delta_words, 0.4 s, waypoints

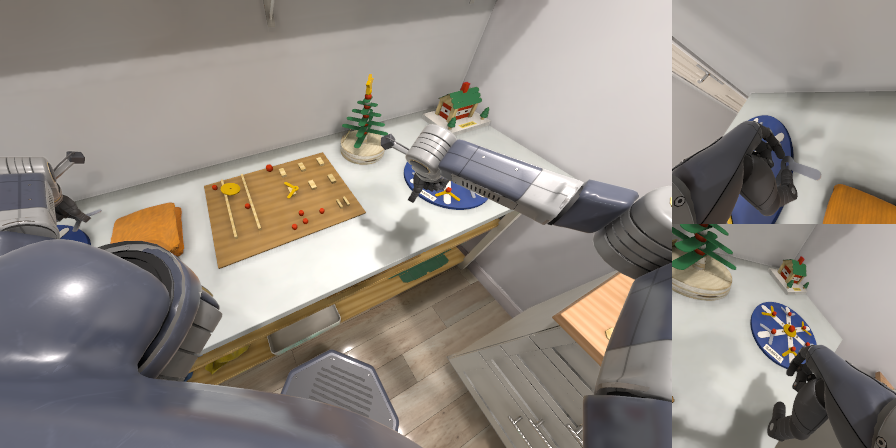R 234 453 447, 0 100 0, 64 0 76, 26, tips 16 18 107, 16 75 108, 6 44 74, -10 40 66, -22 39 60. L -742 514 397, 0 100 0, 98 0 -22, 8, tips 18 -30 107, 18 -62 109, 7 -44 66, -10 -41 60, -21 -40 54. Base. Head 20 53. Camera 585, 0 80 60, 100 0 0

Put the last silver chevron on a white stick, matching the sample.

R right 0 close 1t500500500i501500500m500500500l500500500 L left 30 down 26 near 70 ccw 18 close 8t500497498i500504498m500500500r500500500l500500500 B500500500 E499500
